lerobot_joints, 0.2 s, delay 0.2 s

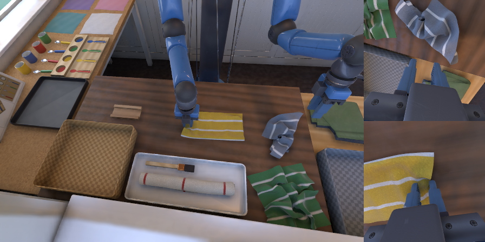R joints -16 20 74 0 -94 15, 541 -87 834, 0 0 -100, 1 -100 0, 20. L joints 20 17 105 4 -111 -108, 528 366 983, 21 0 -98, -98 -2 -21, 31. Torso joints 736. Base. Camera 916 -19 1540, -47 -12 -87, -13 99 -6
{"right_j1.pos": -15.6, "right_j2.pos": 20.1, "right_j3.pos": 74.0, "right_j4.pos": -0.2, "right_j5.pos": -93.9, "right_j6.pos": 14.9, "right_grip.pos": 21, "left_j1.pos": 20.4, "left_j2.pos": 16.8, "left_j3.pos": 105.4, "left_j4.pos": 4.2, "left_j5.pos": -110.8, "left_j6.pos": -107.5, "left_grip.pos": 33, "t1.pos": 735.9, "forward.pos": 0.0, "left.pos": 0.0, "turn_left.pos": 0.0}

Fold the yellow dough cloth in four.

{"right_j1.pos": -16.0, "right_j2.pos": 20.3, "right_j3.pos": 73.1, "right_j4.pos": 0.2, "right_j5.pos": -93.1, "right_j6.pos": 15.3, "right_grip.pos": 15, "left_j1.pos": 20.4, "left_j2.pos": 17.0, "left_j3.pos": 105.1, "left_j4.pos": 4.2, "left_j5.pos": -110.7, "left_j6.pos": -107.5, "left_grip.pos": 33, "t1.pos": 735.6, "forward.pos": 0.0, "left.pos": 0.0, "turn_left.pos": 0.0}
